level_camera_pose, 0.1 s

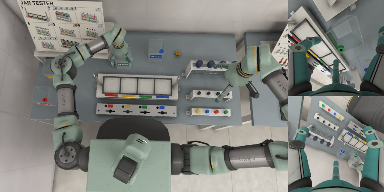R 341 811 255, 0 100 0, -100 0 3, 142, tips 0 -82 147, 71 41 147, -71 41 147. L -123 1107 506, 0 100 0, 4 0 100, 125, tips 0 106 132, 45 -26 147, -45 -26 147. Base. Camera 1283, 0 97 24, 100 0 0
R585703314500600500400500503142t500500500i500500500m500500500 L469777376500600500504500600125t500500500i500500500m500500500 B500500500

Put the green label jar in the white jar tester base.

L469785377500600501505499600125i501499500m499499500
